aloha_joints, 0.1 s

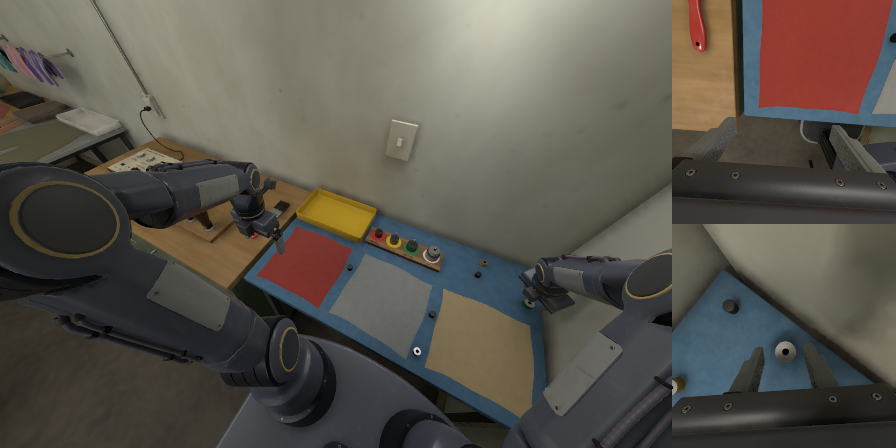R joints -8 43 -28 94 -37 26 67, 559 -363 889, 28 -31 -91, -74 -67 0, 46. L joints 25 -7 -4 117 -21 61 -20, 282 396 1027, 0 0 -100, 0 -100 0, 110. Torso joints 531. Base. Camera 41 37 1541, 58 31 -76, 47 -88 0
[0.429, -0.115, -0.078, 2.048, -0.360, 1.062, -0.353, 1.00, -0.147, 0.756, -0.487, 1.639, -0.645, 0.453, 1.166, 0.42, 0.531, 0.000, 0.000, 0.000]

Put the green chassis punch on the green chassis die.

[0.429, -0.115, -0.077, 2.047, -0.360, 1.063, -0.353, 1.00, -0.145, 0.763, -0.488, 1.638, -0.645, 0.447, 1.167, 0.42, 0.531, 0.000, 0.000, 0.001]
